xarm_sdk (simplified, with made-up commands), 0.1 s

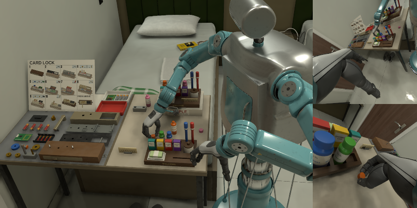R 435 -272 817, 0 0 -100, 99 11 0, 17, tips 15 29 125, 24 62 125, 6 60 125. L 395 305 1101, 1 0 -100, -47 88 -1, 96, tips 15 12 123, 21 -106 124, 4 -106 125. Base. Camera 728 971 1854, -21 -80 -55, -95 31 -9
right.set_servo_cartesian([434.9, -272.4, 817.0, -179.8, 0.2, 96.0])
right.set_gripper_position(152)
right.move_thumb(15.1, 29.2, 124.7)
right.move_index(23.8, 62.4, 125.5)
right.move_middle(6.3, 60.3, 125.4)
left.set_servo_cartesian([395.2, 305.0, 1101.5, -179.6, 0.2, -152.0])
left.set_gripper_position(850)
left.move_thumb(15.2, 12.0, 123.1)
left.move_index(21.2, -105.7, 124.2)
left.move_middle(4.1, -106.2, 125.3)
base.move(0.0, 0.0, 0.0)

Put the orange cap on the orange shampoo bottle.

right.set_servo_cartesian([434.8, -272.8, 816.1, -179.8, 0.3, 96.0])
right.set_gripper_position(9)
right.move_thumb(15.1, 36.2, 122.7)
right.move_index(23.8, 58.9, 124.6)
right.move_middle(6.3, 59.3, 124.6)
left.set_servo_cartesian([395.5, 305.1, 1101.5, -179.6, 0.2, -152.0])
